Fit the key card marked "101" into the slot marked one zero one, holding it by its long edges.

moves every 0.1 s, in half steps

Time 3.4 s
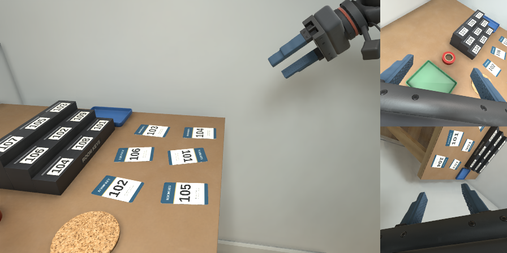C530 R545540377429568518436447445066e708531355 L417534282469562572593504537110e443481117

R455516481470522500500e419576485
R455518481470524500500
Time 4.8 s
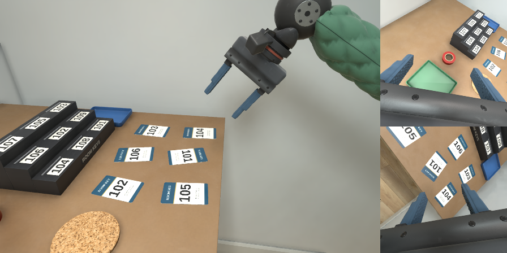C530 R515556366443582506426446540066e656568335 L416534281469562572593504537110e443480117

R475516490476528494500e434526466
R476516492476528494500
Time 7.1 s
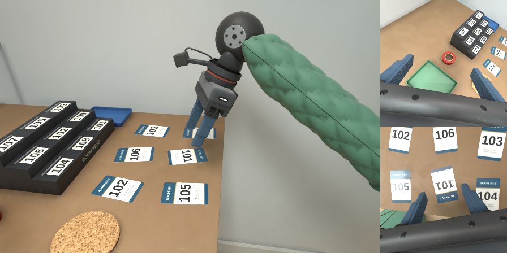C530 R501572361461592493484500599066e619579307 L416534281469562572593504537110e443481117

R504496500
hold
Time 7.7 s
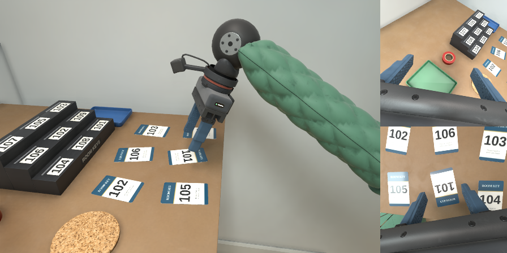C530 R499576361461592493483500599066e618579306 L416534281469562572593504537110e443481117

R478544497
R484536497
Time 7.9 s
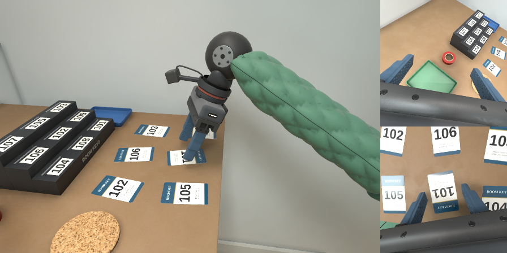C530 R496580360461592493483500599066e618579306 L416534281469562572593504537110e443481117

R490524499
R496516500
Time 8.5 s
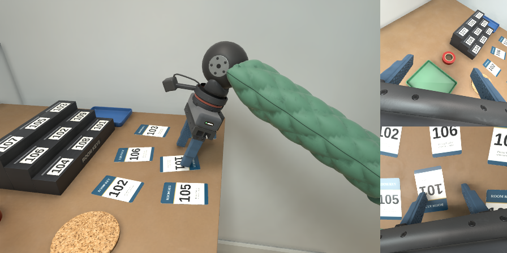C530 R495584360461592493483500599066e618579305 L417534281469562572593504537110e443481117

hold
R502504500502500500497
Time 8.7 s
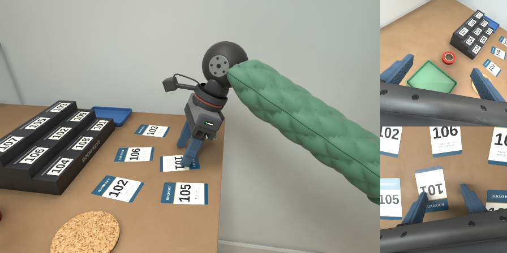C530 R495584360461592493483500599060e618579305 L416534281469562572593504537110e443481118

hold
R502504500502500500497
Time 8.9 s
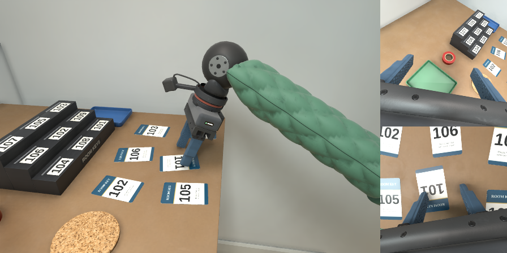C530 R495584360461592493483500599058e618579305 L416534281469562572593504537110e443481118

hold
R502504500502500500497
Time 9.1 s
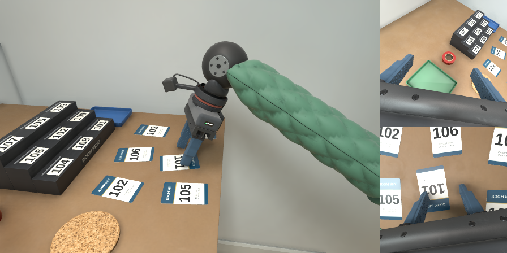C530 R495584360461592493483500599055e618579305 L416534281469562572593504537110e443481118

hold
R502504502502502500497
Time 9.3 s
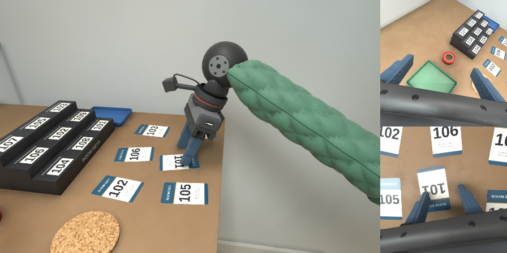C530 R495584360461592493483500599052e618579305 L416534281469562572593504537110e443481118

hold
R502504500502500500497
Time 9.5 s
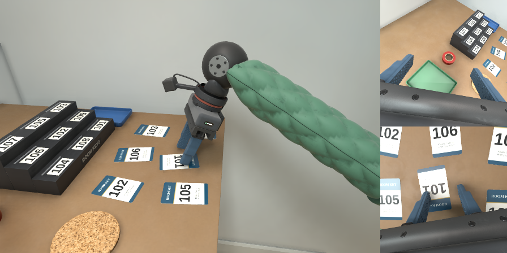C530 R495584360461592493484500599049e618579305 L416534281469562572593504537110e443481118

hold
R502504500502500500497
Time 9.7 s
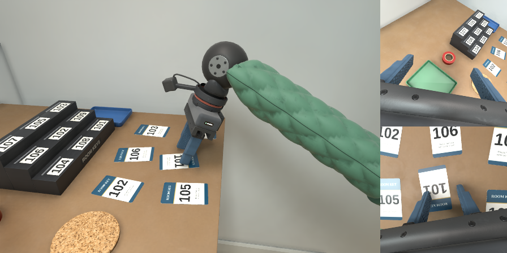C530 R495584360461592493484500599046e618579305 L416534281469562572593504537110e443481118

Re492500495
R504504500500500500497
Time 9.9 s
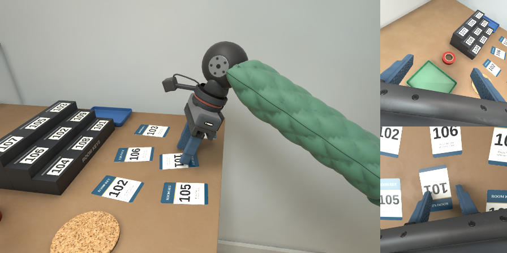C530 R495584360461592493484500599043e618579304 L416534281469562572593504537110e443481118

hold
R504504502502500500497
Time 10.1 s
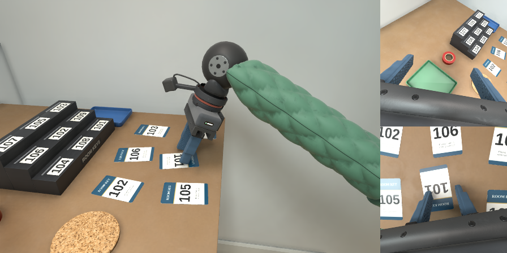C530 R495584360461592493484501599041e617579304 L416534281469562572593504537110e443481118

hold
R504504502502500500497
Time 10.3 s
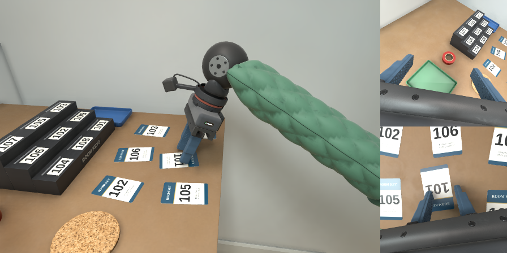C530 R495584360460592493484500599038e618579304 L416534281469562572593504537110e443481118

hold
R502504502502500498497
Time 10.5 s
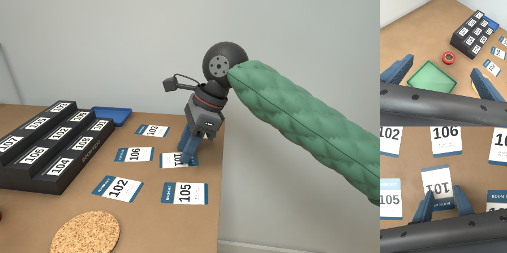C530 R495584360460592493484500599035e618579304 L416534281469562572593504537110e443481118

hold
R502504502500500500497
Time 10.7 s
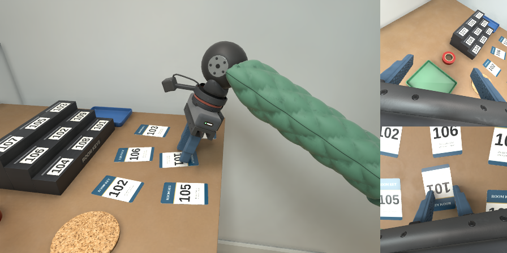C530 R495584360461592493484500599035e617579304 L416534281469562572593504537110e443481118

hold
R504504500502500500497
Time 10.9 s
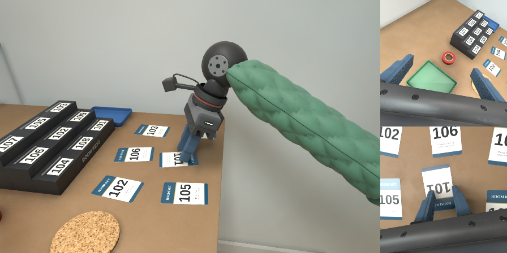C530 R495584360461592493484501599030e617579304 L416534281469562572593504537110e443481118

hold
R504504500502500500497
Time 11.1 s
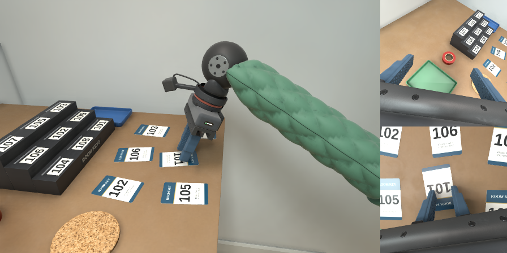C530 R495584360461592494484500599027e618579304 L416534281469562572593504537110e443481118

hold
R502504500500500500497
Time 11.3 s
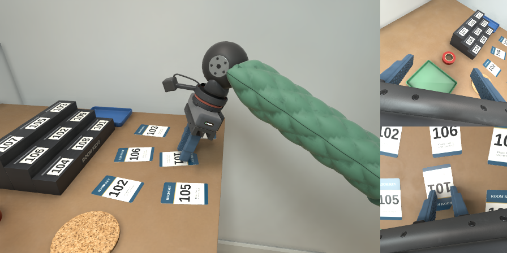C530 R495584360461592494484500599024e618579304 L416534281469562572593504537110e443481118

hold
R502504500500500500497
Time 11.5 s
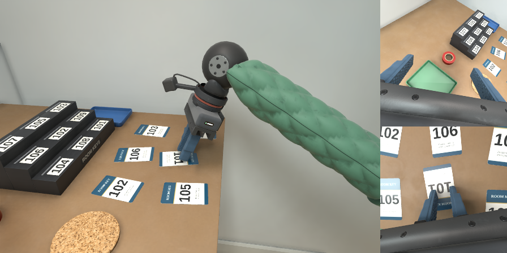C530 R495584360461592493484500599021e618579304 L417534281469562572593504537110e443481118

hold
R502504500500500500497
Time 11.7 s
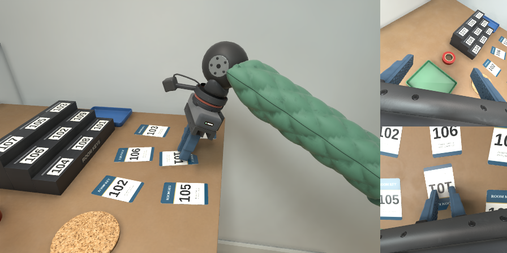C530 R495584360461592493483500599018e618579304 L416534281469562572593504537110e443481118

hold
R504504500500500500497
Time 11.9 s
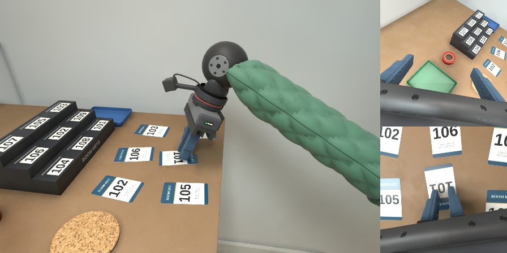C530 R495584360461592493483500599015e618579304 L416534281469562572593504537110e443481118

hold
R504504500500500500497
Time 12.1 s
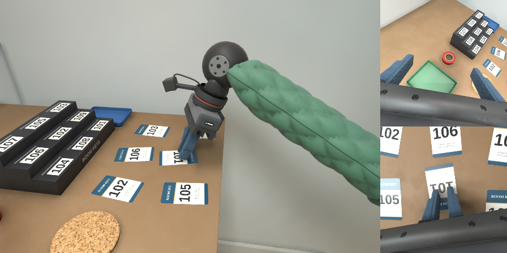C530 R495584360460592493483500599012e618579304 L416534281469562572593504537110e443481118

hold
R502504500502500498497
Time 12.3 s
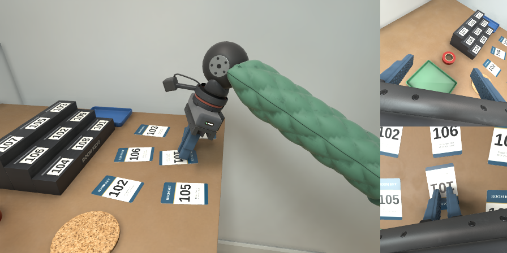C530 R495584360460592493483500599008e618579304 L416534281469562572593504537110e443481118

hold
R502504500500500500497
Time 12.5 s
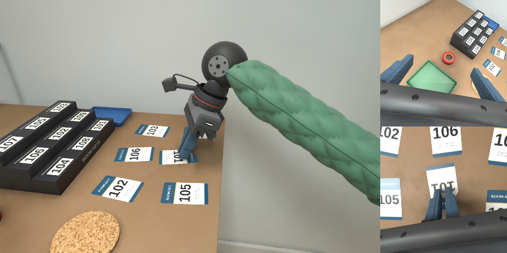C530 R495584360461592494483500599001e618579305 L416534281469562572593504537110e443481118

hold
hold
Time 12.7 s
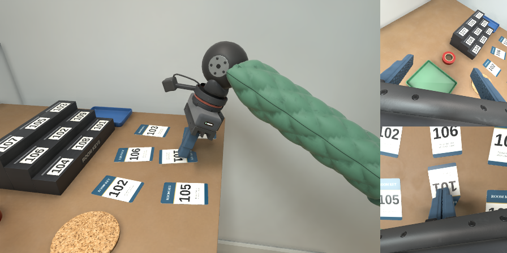C530 R495584360461592494483500599000e618579304 L416534281469562572593504537110e443481118

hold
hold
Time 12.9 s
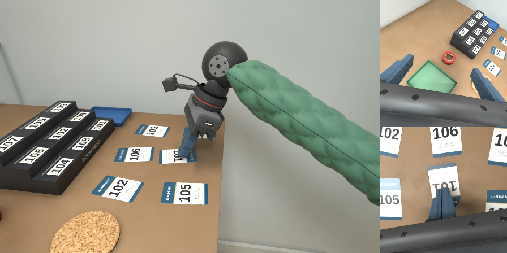C530 R495584360461592494483500599000e618579304 L416534281469562572593504537110e443481118

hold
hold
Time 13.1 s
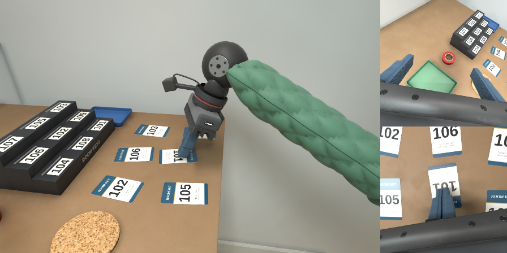C530 R495584360461592494483500599000e618579304 L416534281469562572593504537110e443481118

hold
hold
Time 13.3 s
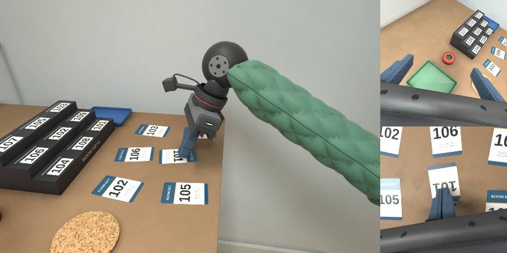C530 R495584360461592494483500599000e618579304 L416534281469562572593504537110e443481118

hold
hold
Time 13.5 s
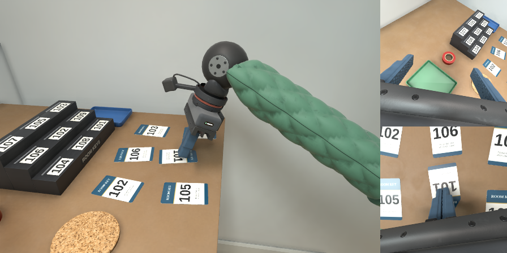C530 R495584360461592494483500599000e618579304 L416534281469562572593504537110e443481118

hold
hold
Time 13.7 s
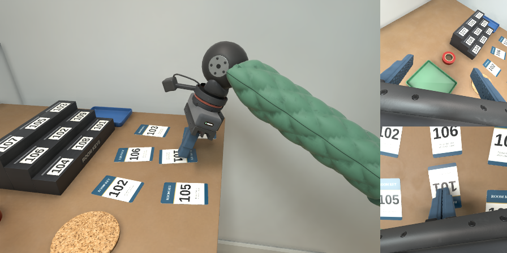C530 R495584360461592494483500599000e618579304 L416534281469562572593504537110e443481118

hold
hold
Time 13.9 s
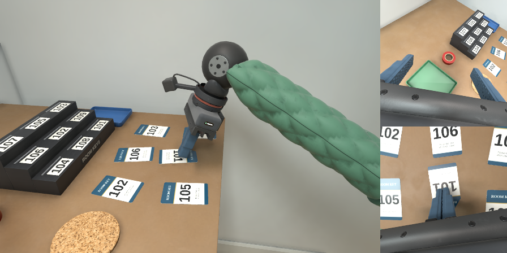C530 R495584360461592494483500599000e618579304 L416534281469562572593504537110e443481118

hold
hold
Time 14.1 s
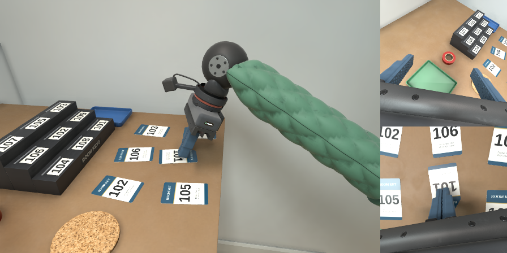C530 R495584360461592494483500599000e618579304 L416534281469562572593504537110e443481118

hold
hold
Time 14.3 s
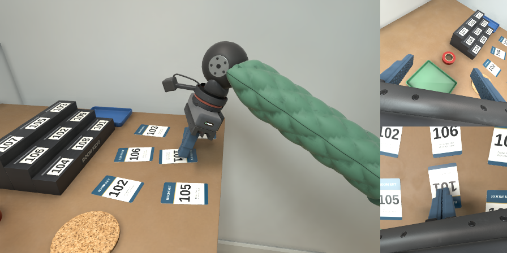C530 R495584360461592494483500599000e618579304 L416534281469562572593504537110e443481118

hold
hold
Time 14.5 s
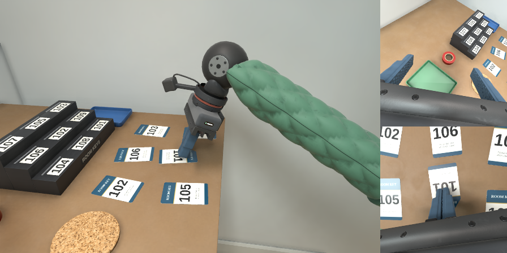C530 R495584360461592494483500599000e618579304 L416534281469562572593504537110e443481118

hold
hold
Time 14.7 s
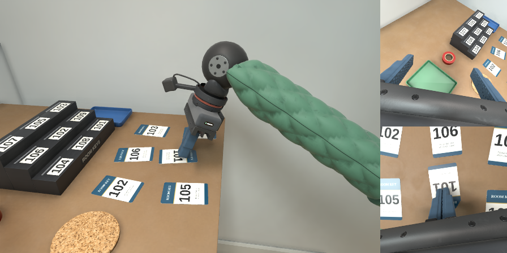C530 R495584360461592494483500599000e618579304 L416534281469562572593504537110e443481118

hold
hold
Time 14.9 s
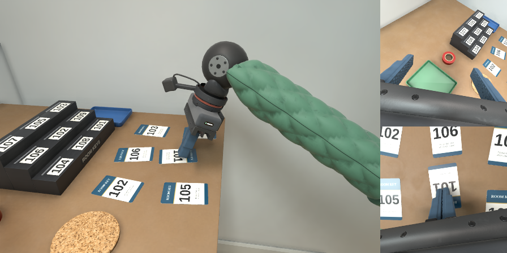C530 R495584360461592494483500599000e618579304 L416534281469562572593504537110e443481118

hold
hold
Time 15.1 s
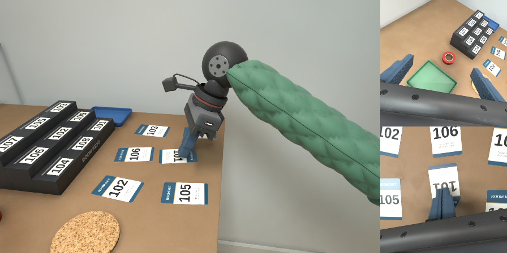C530 R495584360461592494483500599000e618579304 L416534281469562572593504537110e443481118

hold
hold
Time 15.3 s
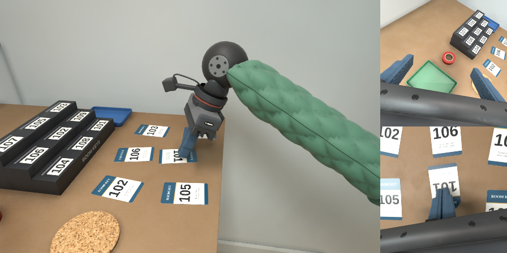C530 R495584360461592494483500599000e618579304 L416534281469562572593504537110e443481118

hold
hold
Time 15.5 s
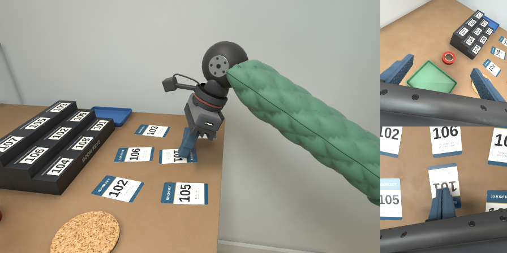C530 R495584360461592494483500599000e618579304 L416534281469562572593504537110e443481118

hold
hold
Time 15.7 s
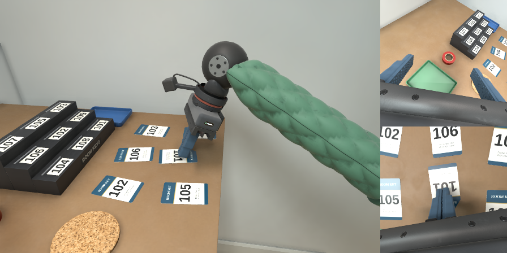C530 R495584360461592494483500599000e618579304 L416534281469562572593504537110e443481118

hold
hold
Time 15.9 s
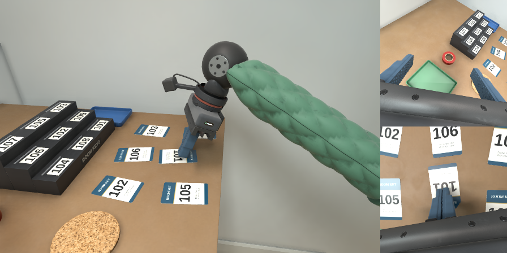C530 R495584360461592494483500599000e618579304 L416534281469562572593504537110e443481118

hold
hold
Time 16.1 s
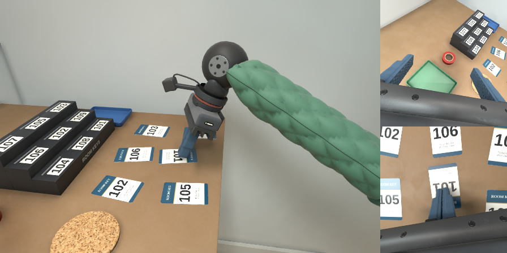C530 R495584360461592494483500599000e618579304 L416534281469562572593504537110e443481118

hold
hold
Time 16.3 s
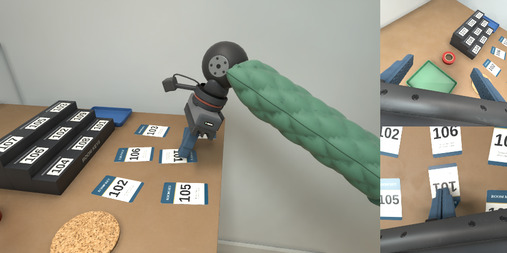C530 R495584360461592494483500599000e618579304 L416534281469562572593504537110e443481118

R504492500
R504482500500500500540
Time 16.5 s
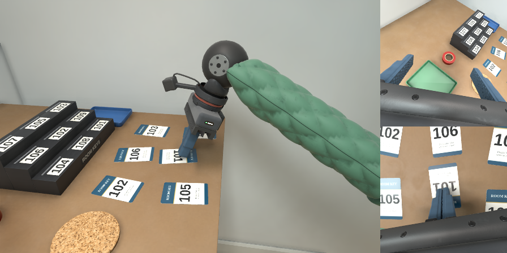C530 R495583360461592494483500599000e618579305 L416534281469562572593504537110e443481118

R502472500500500500540
R502470500500500500540
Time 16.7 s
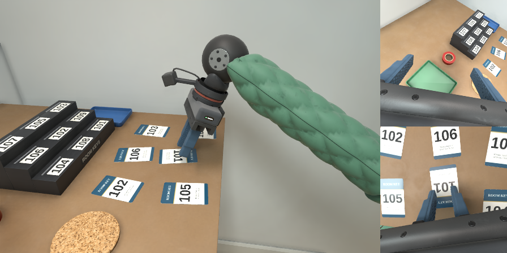C530 R495580360461592494483500599038e617579305 L416534281469562572593504537110e443481118

R502476500500500500538
R502484500
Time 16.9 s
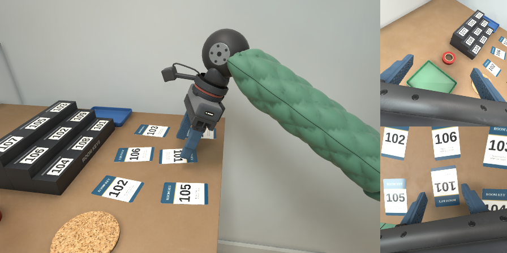C530 R495578360461592494483500599066e616578306 L416534281469562572593504537110e443481117

hold
hold
hold
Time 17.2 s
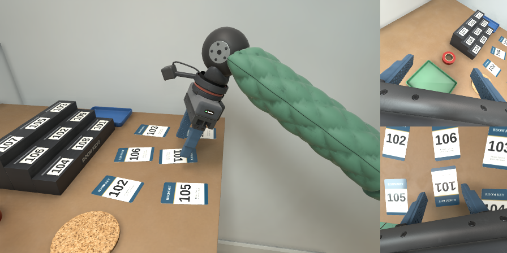C530 R495578360461592494483500599066e616578306 L416534281469562572593504537110e443481117

R488508501500508502500
R476520502500514502500
